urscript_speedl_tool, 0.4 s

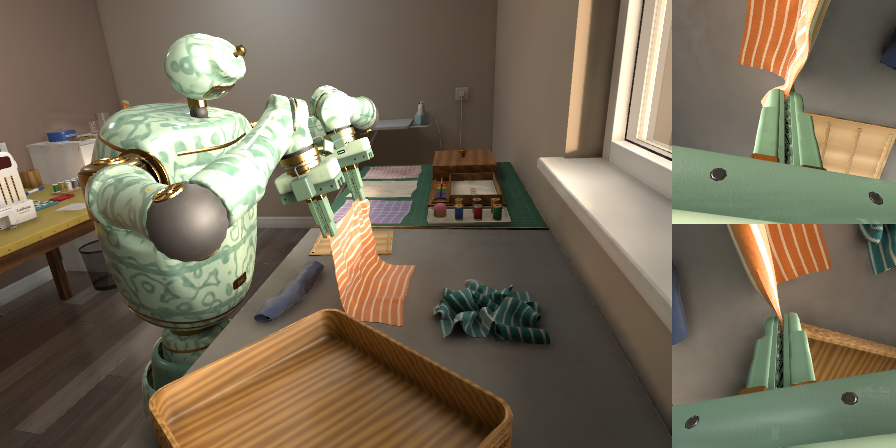R -35 267 746, 27 96 -1, 92 -26 -29, 2. L 30 266 961, 23 96 -14, -92 26 28, 2. Base. Camera 454, -3 33 95, 100 8 0

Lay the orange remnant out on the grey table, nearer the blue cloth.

speedl(in_tool([-0.004, -0.079, 0.059, 0.19, -0.01, 0.01]), a=5) # right
rq_move(249) # right
speedl(in_tool([-0.003, 0.080, 0.060, -0.17, -0.01, -0.02]), a=5) # left
rq_move(249) # left
set_base([0.000, 0.000, 0.000])
